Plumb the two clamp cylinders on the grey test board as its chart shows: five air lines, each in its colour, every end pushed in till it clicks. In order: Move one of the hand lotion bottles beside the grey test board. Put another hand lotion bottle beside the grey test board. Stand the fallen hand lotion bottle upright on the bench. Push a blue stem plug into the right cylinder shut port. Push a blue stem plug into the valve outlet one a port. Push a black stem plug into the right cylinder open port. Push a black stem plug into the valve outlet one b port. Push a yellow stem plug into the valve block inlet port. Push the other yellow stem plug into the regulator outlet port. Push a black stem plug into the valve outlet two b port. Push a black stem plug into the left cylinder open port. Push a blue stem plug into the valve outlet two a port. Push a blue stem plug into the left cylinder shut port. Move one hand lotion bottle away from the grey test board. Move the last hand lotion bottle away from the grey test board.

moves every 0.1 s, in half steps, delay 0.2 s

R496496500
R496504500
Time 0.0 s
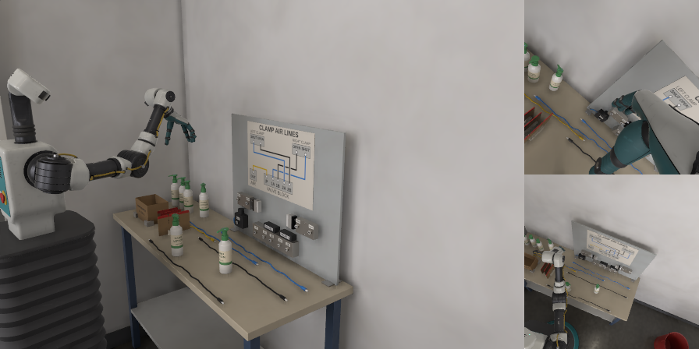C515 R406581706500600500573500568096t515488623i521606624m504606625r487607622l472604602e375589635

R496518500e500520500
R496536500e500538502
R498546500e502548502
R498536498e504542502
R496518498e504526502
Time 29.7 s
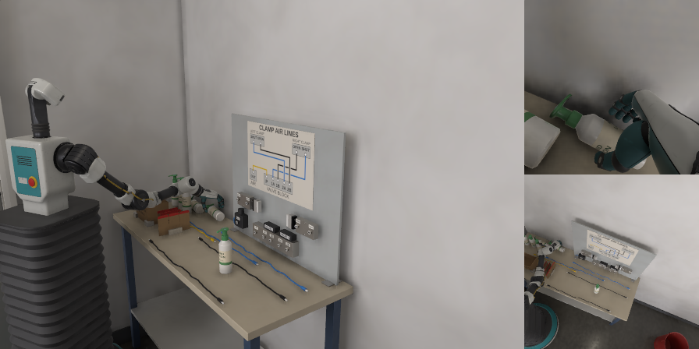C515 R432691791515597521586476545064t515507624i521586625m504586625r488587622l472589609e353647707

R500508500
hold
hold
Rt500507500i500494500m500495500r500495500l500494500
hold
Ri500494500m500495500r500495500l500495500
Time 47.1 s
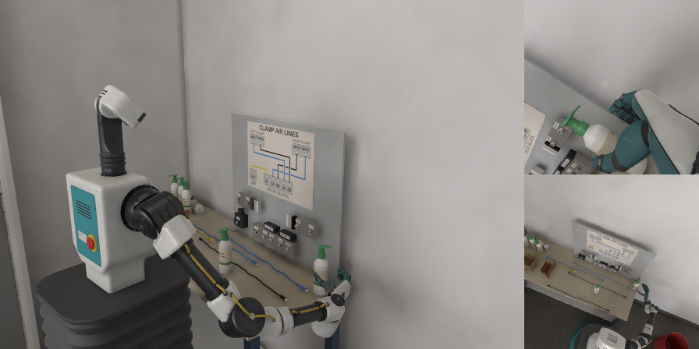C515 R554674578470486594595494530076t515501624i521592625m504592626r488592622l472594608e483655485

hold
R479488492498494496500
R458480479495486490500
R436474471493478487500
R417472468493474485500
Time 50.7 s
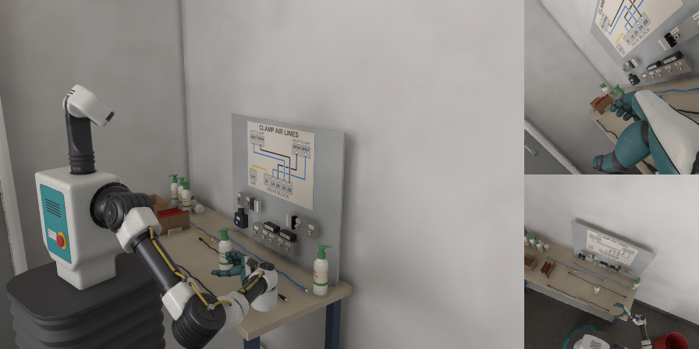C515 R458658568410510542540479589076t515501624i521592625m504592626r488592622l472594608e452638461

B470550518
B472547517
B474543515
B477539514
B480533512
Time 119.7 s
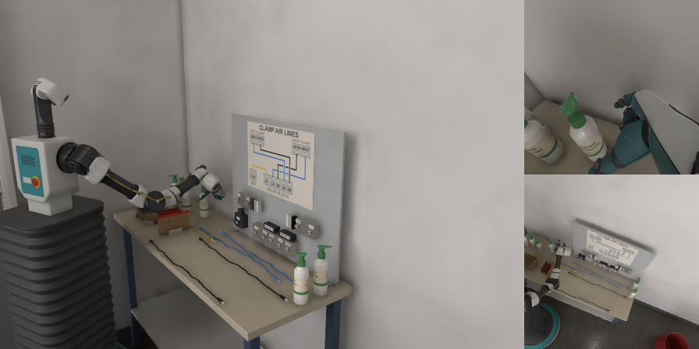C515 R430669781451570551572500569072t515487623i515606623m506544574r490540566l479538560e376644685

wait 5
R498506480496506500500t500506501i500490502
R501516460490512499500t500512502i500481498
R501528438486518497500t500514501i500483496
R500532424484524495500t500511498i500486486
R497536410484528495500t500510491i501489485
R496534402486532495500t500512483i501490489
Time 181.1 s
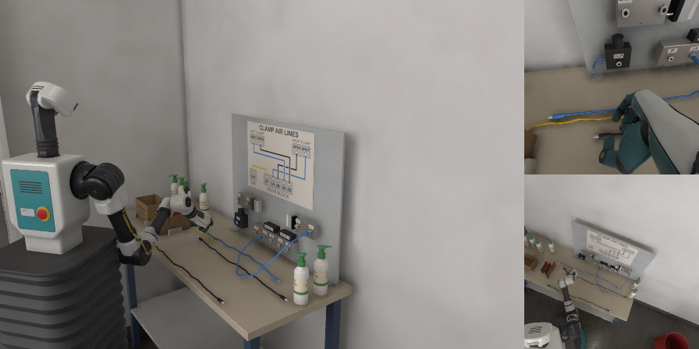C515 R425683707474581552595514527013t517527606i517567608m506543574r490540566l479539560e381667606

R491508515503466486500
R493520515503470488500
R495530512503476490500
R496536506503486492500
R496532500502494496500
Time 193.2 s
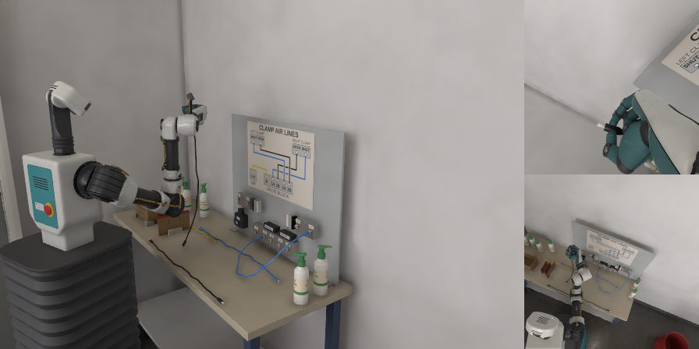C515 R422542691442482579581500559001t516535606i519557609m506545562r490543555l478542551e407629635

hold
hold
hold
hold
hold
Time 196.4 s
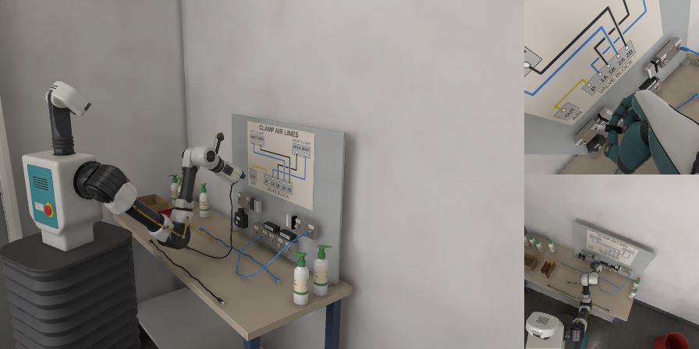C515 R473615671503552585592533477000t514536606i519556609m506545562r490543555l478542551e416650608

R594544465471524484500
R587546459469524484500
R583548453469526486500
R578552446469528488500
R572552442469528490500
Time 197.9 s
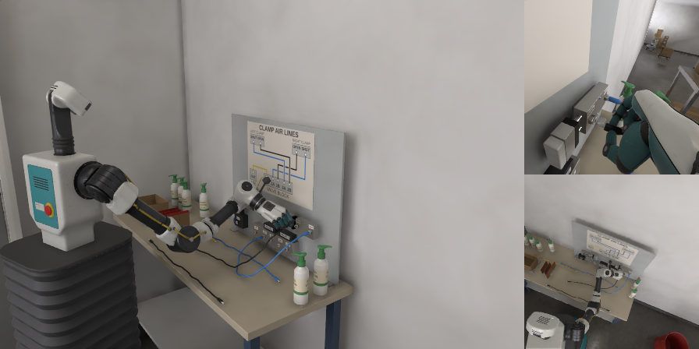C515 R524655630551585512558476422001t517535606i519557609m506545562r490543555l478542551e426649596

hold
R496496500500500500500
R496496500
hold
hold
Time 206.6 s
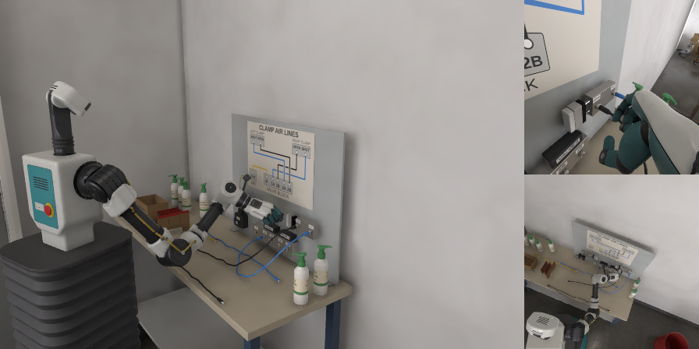C515 R508649638544582536582479447013t517527606i517567607m506543574r490541566l478540559e419658584

R485492509
hold
R496496500500498500500
R498496500
hold
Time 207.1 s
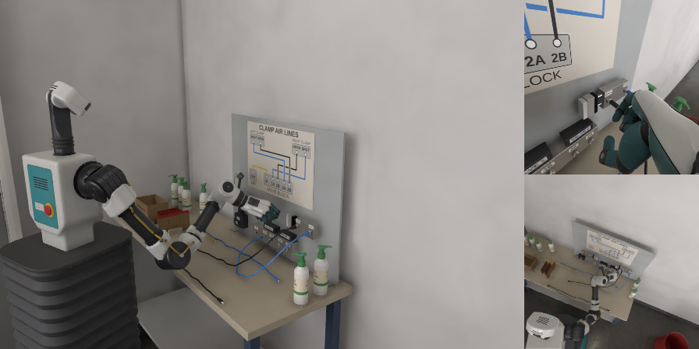C515 R505648641539583540587481455013t517527606i517567607m506543574r490541566l478540559e419658583

B500501504
B499506516
B497512534
R492494503 B495518550
B493522561
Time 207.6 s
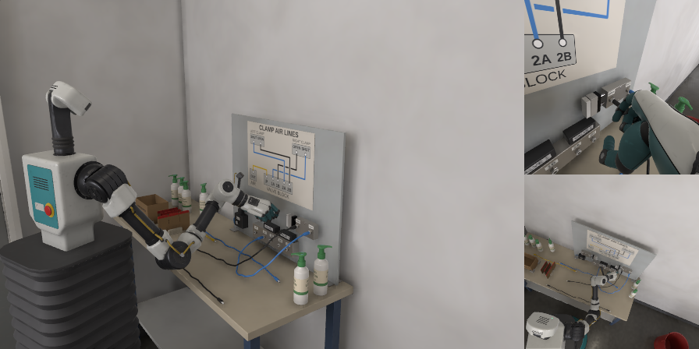C515 R503648646537583542589481459013t517527606i517567607m506543574r490541566l478540559e418658587

B493523566
B493523567
B493521562
B495518550
B497512534
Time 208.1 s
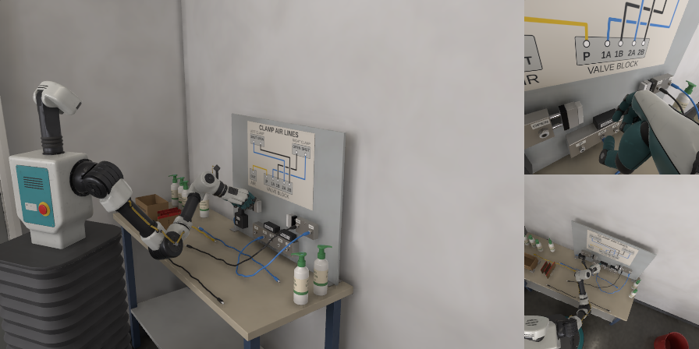C515 R474648685527583549596481479013t517527606i517567607m506543574r490541566l478540559e405658609

B498506516
hold
hold
hold
hold
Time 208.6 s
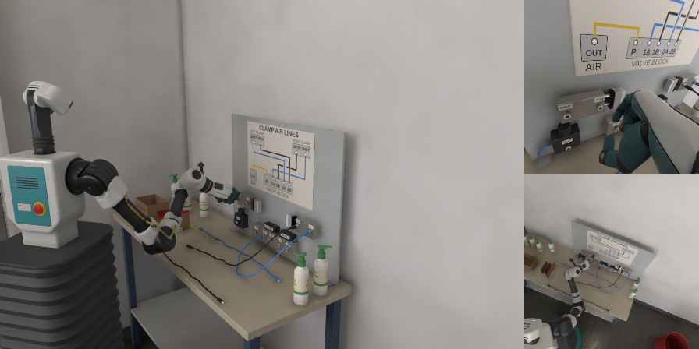C515 R462648698523583551597481487013t517527606i517567607m506543574r490541566l478540559e401658614

hold
R478512500498492502500
R460530497498482504500
R439548495497472508500
R427552494497466508500
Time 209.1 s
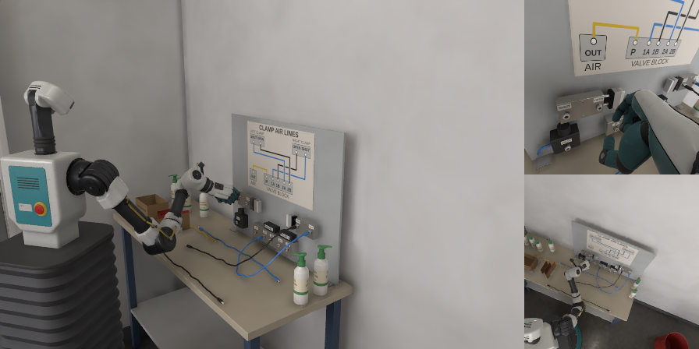C515 R460650698521584551598481491013t517527606i517567607m506543574r490541566l478540559e399660612

R417556494499462510500
R411556493499460510500
R407558493499460508500
R408558497500460506500
R416556501502460506500
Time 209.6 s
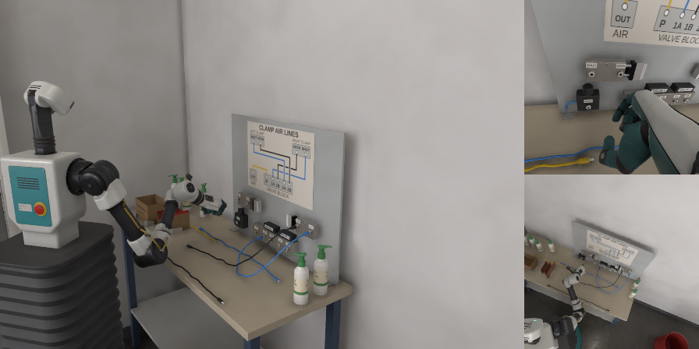C515 R440664696498585552597489521013t517527606i517567607m506543574r490541566l478540559e392667598

R428552502502460504500
R442546499500460504500
R453540492498460506500
R463534485497460508500
R468532478495462508500
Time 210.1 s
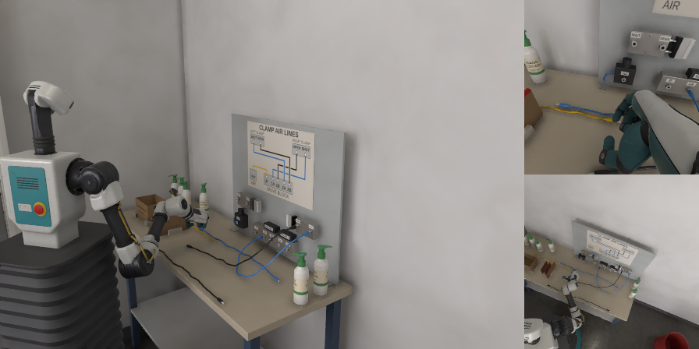C515 R421678696477585548584492553013t517527606i517567607m506543574r490541566l478540559e387669587

R470538478496466506500
R475544482496472506500
R483546489498484504500
R492538495498492502500
R496522498
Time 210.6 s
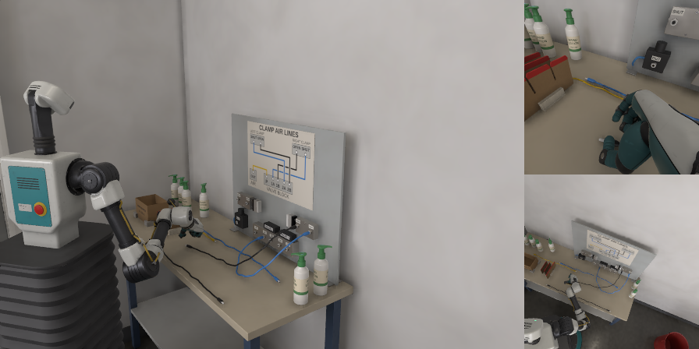C515 R413689690460584536566499575013t517527606i517567607m506543574r490541566l478540559e393667578

R498506500
hold
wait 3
R498498502
hold
hold
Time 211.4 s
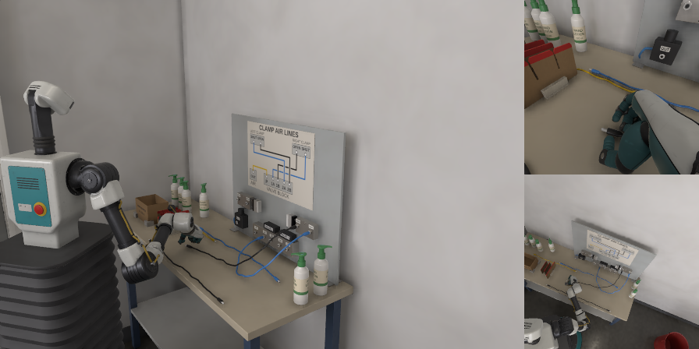C515 R412693690459584535565500576013t517527606i517567607m506543574r490541566l478540559e392667578

R498498502
hold
hold
R504514504t500502500i500499500
R509532509500498500500t501506498i501495498m500500498r500500498l501500499
R509542511t500502499i500498499m499500500r500499500l501499500
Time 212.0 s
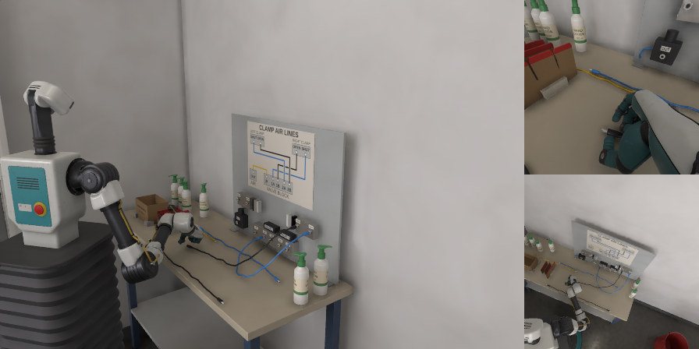C515 R412693690459584535565500576013t517527606i517567607m506543574r490541566l478540559e392667579

R507538510502498502500t501506498i501494498m500500498r500500498l501500499
R502528504t500499500i500499500m500500501r500500501l500500501
R500518502500500500500t501504499i501495499m500500499r500500499l500500499
R498508500t500497502i500502502m500500502r500500502l500500501
hold
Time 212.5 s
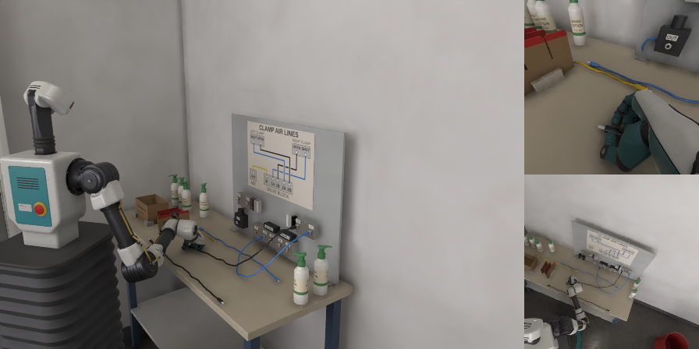C515 R414702692457583535563499577006t518532605i518562606m506543572r490540564l479539558e391668581

Rm500501503l500500502
Rt500504500i500496500l500500501
Ri500495500m500500502
R498508500i500495500
Ri500495500m500500501
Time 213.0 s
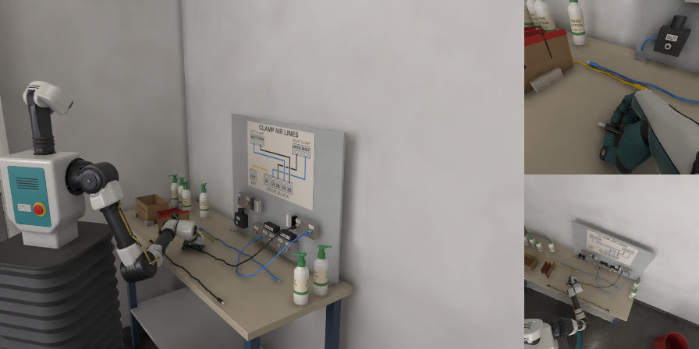C515 R415702692458584535564499577005t518532606i518562608m506544573r490540565l479539559e390668581

Rt499497500i500499500
Rt500503498i501495497m500501500r500500499l500500499
Rt501509495i502490494m500500497r500500497l500500498
Rt501513494i502488493m500500497l501500497
Rt501512494i502489494m500500497r500500497
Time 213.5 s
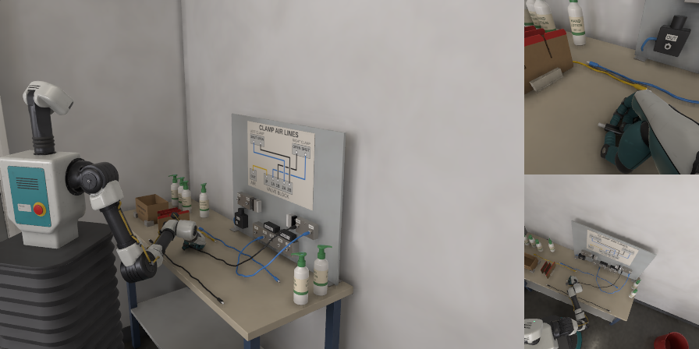C515 R415702692458584535564499577001t518534606i519557607m506544572r490540565l479539558e390668581

Rt501512494i502489494m500500497r500500497l501501498
R496500496500500504500m500500497l500500498
R496492496502500506500t501512494i502488494m500500497r500500497l500500498
R496480498507500510500m500500497l500500498
R498470500511500513500m500500497r500501497l500501498
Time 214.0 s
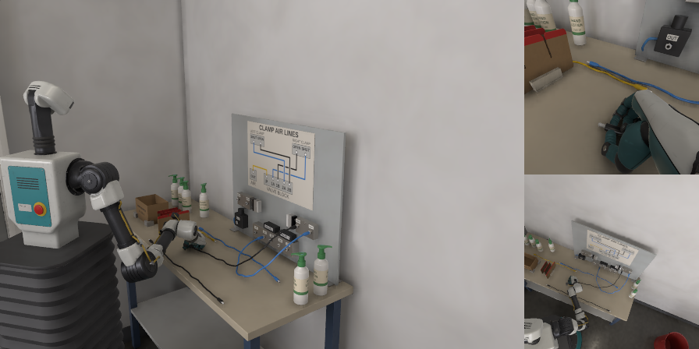C515 R415702692458583535563500577000t518536605i519557607m507544567r490540561l479539555e391667580

R498466500516500519500t501509495i496492495l500501498
R498466500518500523500t502506498i494495498m500501498l500501498
R498468500520500525500r499501498
R500470500518500523500t502506497m500501499l500501499
R498480500513500517500t501507496i501493496r499501499
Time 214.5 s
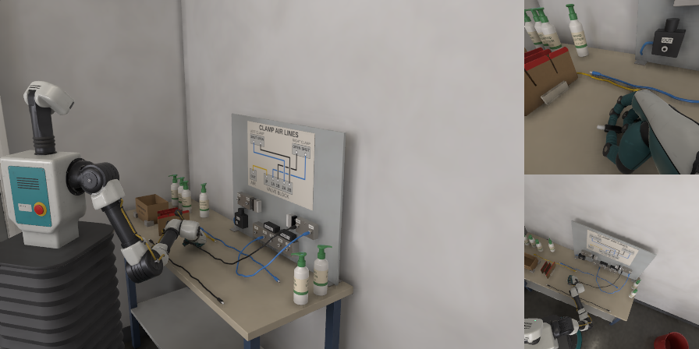C515 R414695693446572544563500577001t517535607i519556608m507544563r490541557l479541552e399663575

R498488500r500502499
hold
Rt501506497
hold
hold
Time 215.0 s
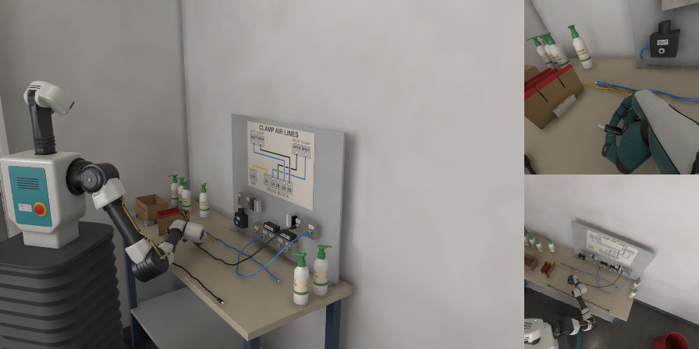C515 R414692693440563550563500577001t517535606i518556608m507545562r490543556l478542551e402661572

hold
hold
R505496508496506500500
R511494513492514501500
R519492517490522503500
R525490516488528503500
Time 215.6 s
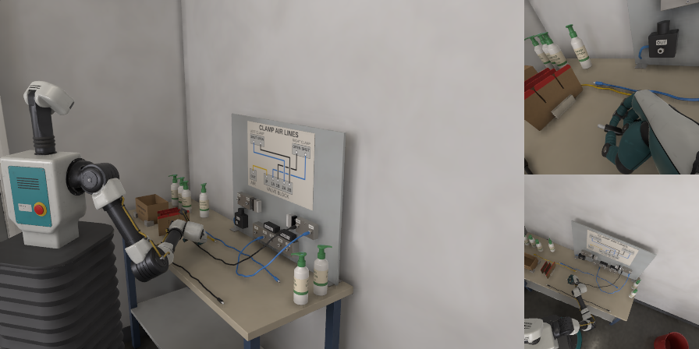C515 R415691694442564550567502574001t517534606i518556608m507545562r490543556l478542551e401662574

R537486513486532503500
R543484507484536505500t501508496
R550484498484536505500t501507497
R556482494486536505500t501508496i501492496
R563480485488536505500t501507497i501493497
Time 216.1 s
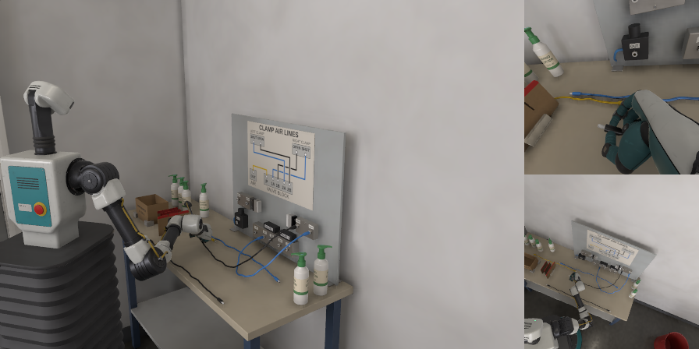C515 R425689696454568557584513553001t517535606i518556608m507545562r490543556l478542551e399664580

R569480479488538505500i501494497
R574476470489538507500
R580472466489538507500
R583470461488536505500
R585470459488536505500
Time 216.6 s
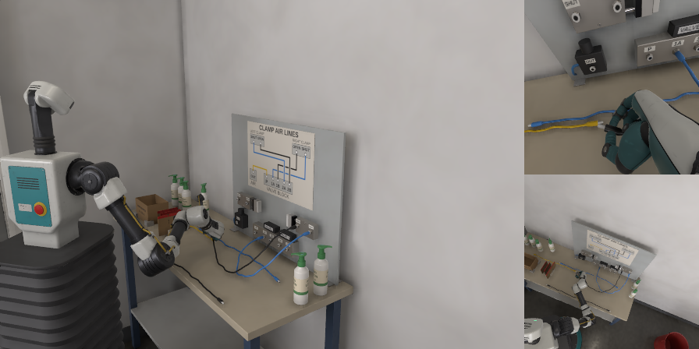C515 R445684690470572562595522521001t517534606i518556608m507545562r490543556l478542551e409658579

R585472459490538503500
R583476463490538503500
R582480468492538501500
R580482470494538498500
R576488470494538498500
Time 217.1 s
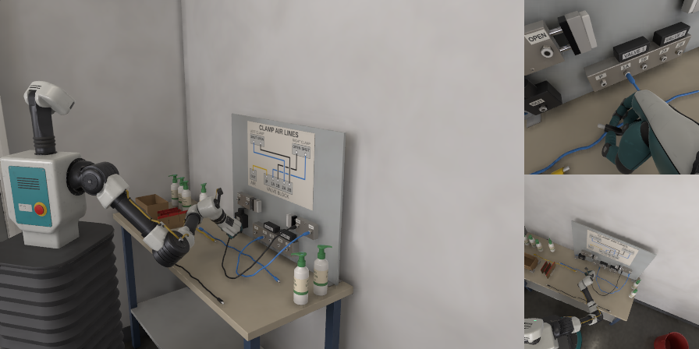C515 R468678681488576563596525488001t517534606i518556608m507545562r490543556l478542551e421647578

R574490470494540498500
R570496468494540498500i501493496
R564500469494540500500
R558506469494540500500
R550510470494538500500t501508497
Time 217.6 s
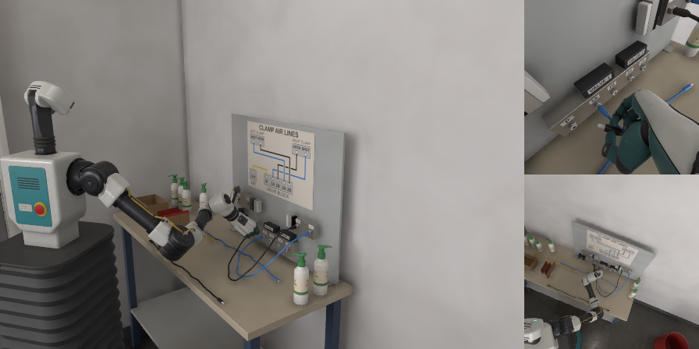C515 R487677673509580560586524455001t517534606i518556608m507545562r490543556l478542551e423646584

R542518473492538503500t502510496i502491495
R534522475492538505500t502508496i502492495
R521526480490534505500t501507497i501493496
R509524485490528505500t501509496i501492495
R501520492492520505500t501510495i502491495
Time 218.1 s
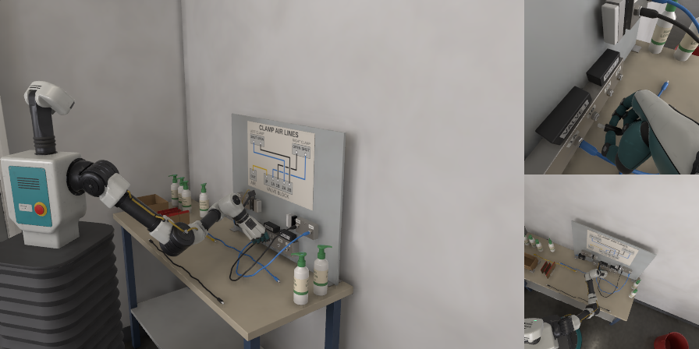C515 R498683666525584549566522428001t517535606i519556608m507545562r490543556l478542551e420648596

R498514496494514504500t501507497i501494497
R496506498
hold
hold
R498496498
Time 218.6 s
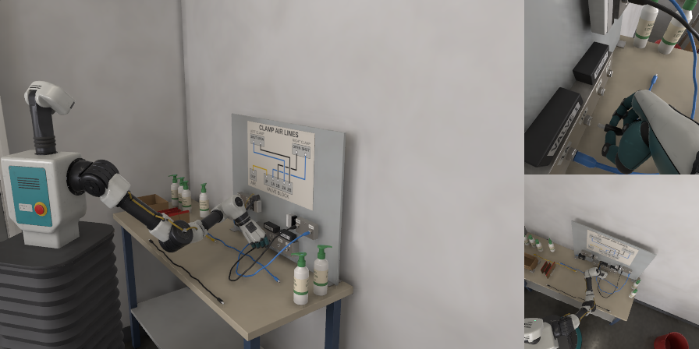C515 R499687665527586542557521421001t517535607i518556608m507545562r490543556l478542551e418649603

hold
hold
R498496496
hold
hold
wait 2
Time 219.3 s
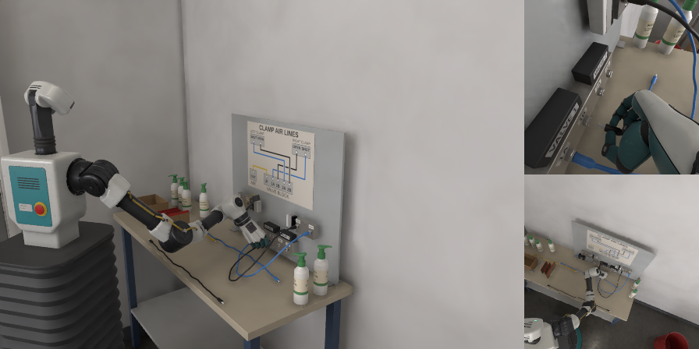C515 R499687664527586543557521421001t517535607i518556608m507545562r490543556l478542551e418649602

hold
R504496506500502500500
R511498511
R511498513
R507498508
R504494504500500498500
R500492500
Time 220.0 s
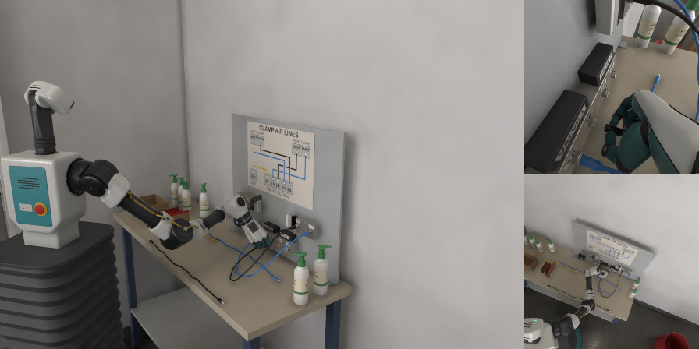C515 R501687666527586542557521420001t517535607i518556608m507545562r490543556l478542551e418648607

R498492500
R498492500
R500492500
hold
R500494500
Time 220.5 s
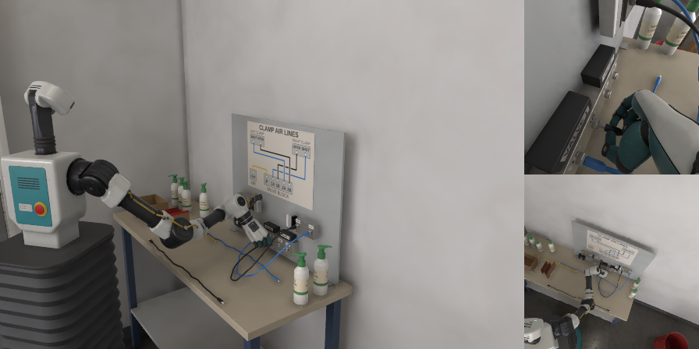C515 R502687667528586542557521420001t517535607i518556608m507545562r490543556l478542551e418647608

hold
hold
Ri501493496
Rt501509495i502491495
R498494500500504500500t502513493i503487493m500500501r500500501
R500494502500510500500t503518489i504483489
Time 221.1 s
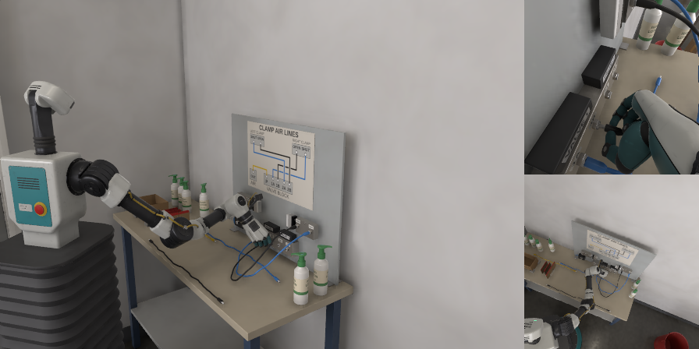C515 R502686667528586542557521420001t517535607i518556608m507545562r490543556l478542551e418647608

R502494504500512500500t503520488i504482487
R504494506500510500500t503521487i504481486
R507492508500510500500m500500499r500500499
R509492507500512500500
R509492507500516498500t505520487
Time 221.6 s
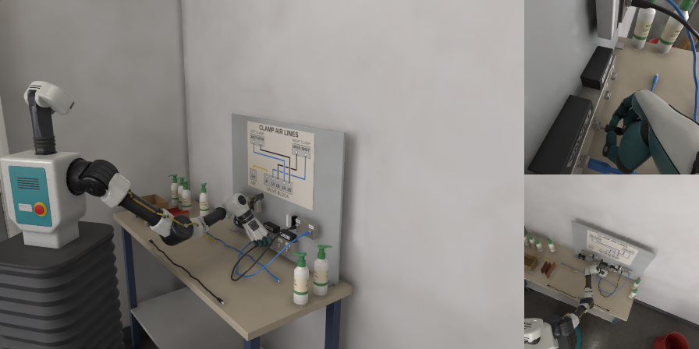C515 R503686667531586540551521416000t516535606i519556608m507545563r490543556l478542551e418646613

R509492509500516498500
R509494511500514498500
R511494511500514500500
R511494511500510500500
R511494509
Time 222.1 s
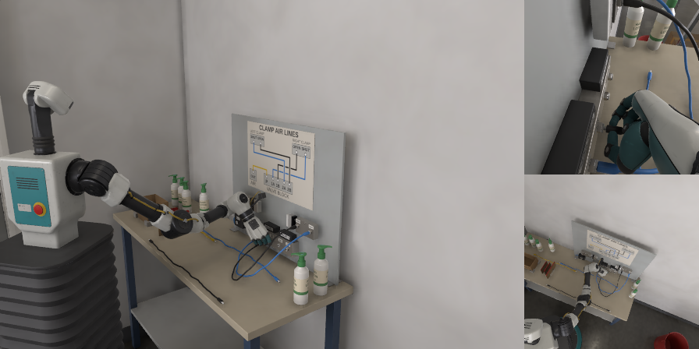C515 R504686668535587535540520411000t514536606i519556608m507545562r490543556l478542551e416642621

R509494507
hold
hold
R500494502t507519488i504481487
R492494497t506518490i503483489
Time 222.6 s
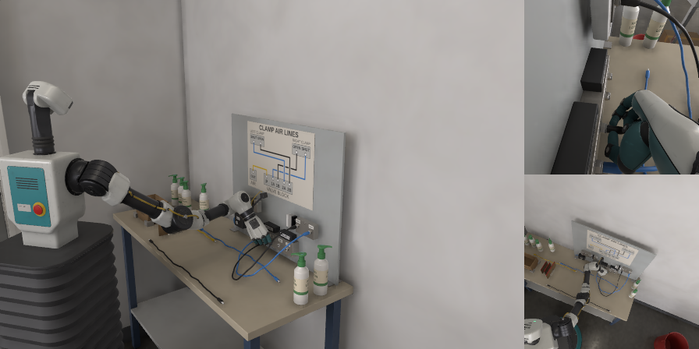C515 R504686669536587534537520409000t513536606i519556608m507545562r490543556l478542551e416641623

R492494497t506517490
R492494497t505516491i503484490
Rt504511493i502490493m500499503r500499502l500499501
Rt503501498i499502498m500498507r500499503l501498506
Rt502493500i498510499m500500508r500498508l501498505
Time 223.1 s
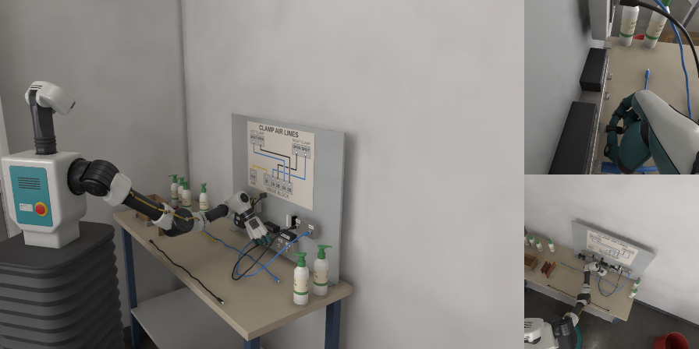C515 R504686668536587534537520409000t515535607i519556608m507545562r490543556l478542551e416643621

Rt502491501i498511500m500501507r500499505l500499503
Rt501491502i498509500m500500505l500500502
Rt500497500i499503500r500500502
Rl500500502
Rr500500502l500500502
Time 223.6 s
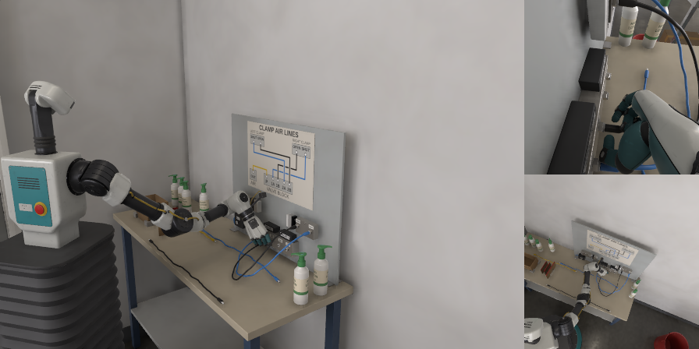C515 R503686668536587534537520409015t518526607i517568607m507544573r490541563l478539557e416643621

R494484494r500500502
R487472489l501500501
R481460483i500499500
R480458481
R485468487
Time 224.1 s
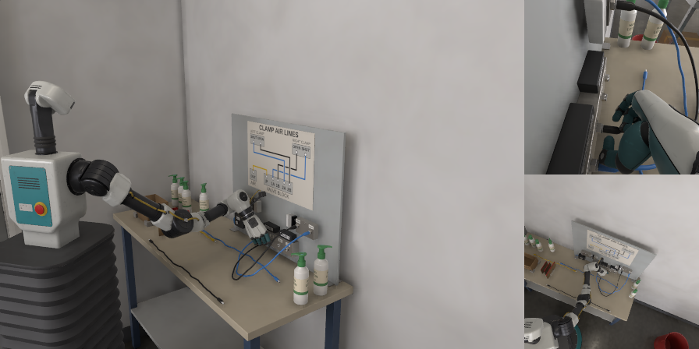C515 R502683667536587534537520409014t517527606i517568607m507543574r490541566l479539559e417644617

hold
hold
hold
hold
R486478497500496498500
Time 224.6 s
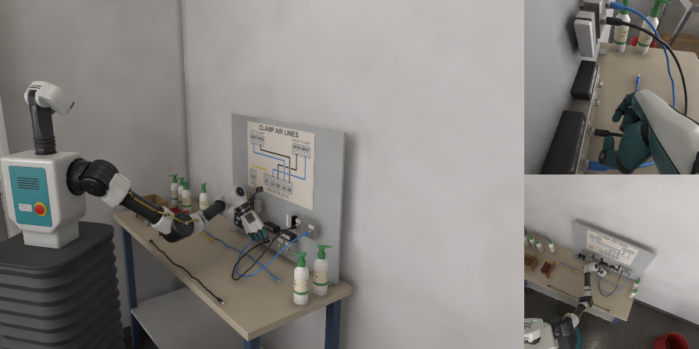C515 R500678665536587534537520409013t517527606i517567607m507543574r490541566l479539559e418645614

R472464498500490498500
R452462506502480498500
R441474519502472498500
R432484529502466496500
R426492534500462496500
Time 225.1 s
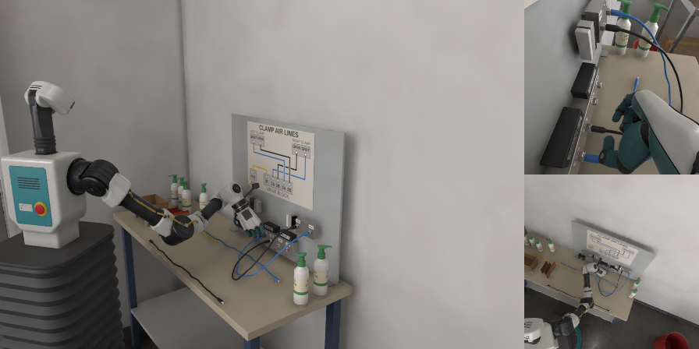C515 R494673666534586538546520413013t517527606i517567607m507543574r490541566l479539559e417648608

R421494536500460496500
R421490536500460496500
R415484543500460496500
R413478547498460494500
R417474547496460494500
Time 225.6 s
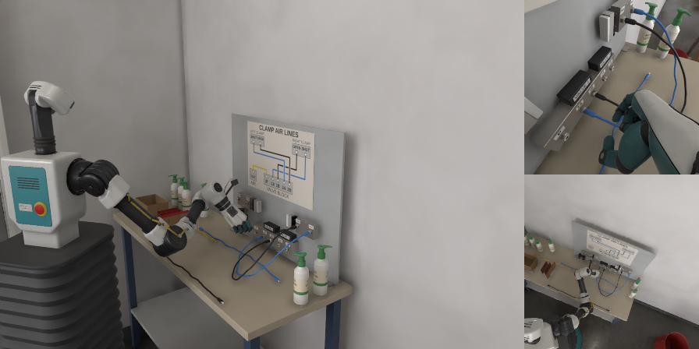C515 R475671676523585547572518433013t517527606i517567607m507543574r490541566l479539559e410656603

R427474542496462496500
R441474535496468498500
R454478524498474498500
R473484512498484498500
R488494503
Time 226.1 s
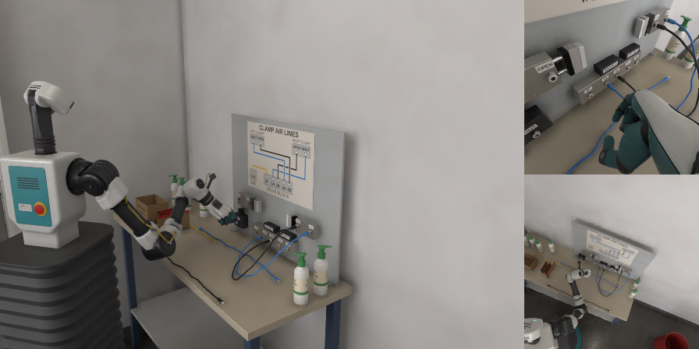C515 R456666686511586549590513458013t517527606i517567607m507543574r490541566l479539559e400661608

R496496500
hold
hold
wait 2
B497497500
B493492500
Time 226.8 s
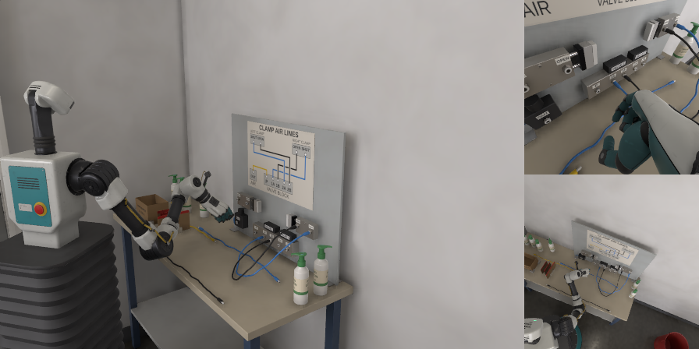C515 R454665687509587549592512463013t517527606i517567607m507543574r490541566l479539559e399661609

B488485500
B483480500
B479475500
B476471500
B474468500
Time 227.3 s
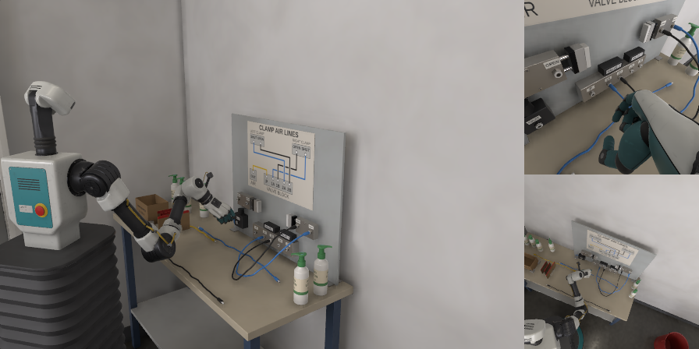C515 R459665680509587549592512463013t517527606i517567607m507543574r490541566l479539559e406661599

B472467500
B471466500
B472467500
B473468501
B476471500
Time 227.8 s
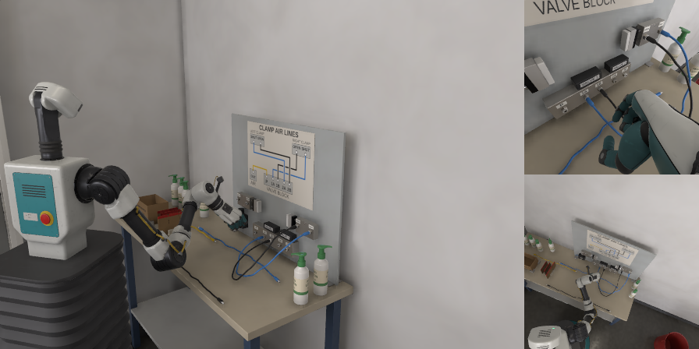C515 R472665662509587549592512463013t517527606i517567607m507543574r490541566l479539559e418661582

B479474500
B483480500
B487485500
B492491500
hold
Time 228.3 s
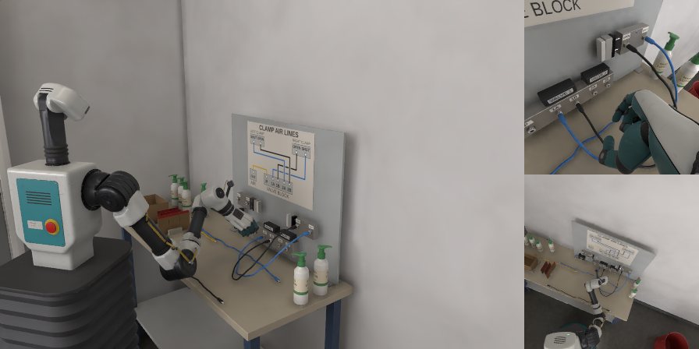C515 R482665648508586550592512463013t517527606i517567607m507543574r490541566l479539559e427661569

hold
hold
hold
hold
hold
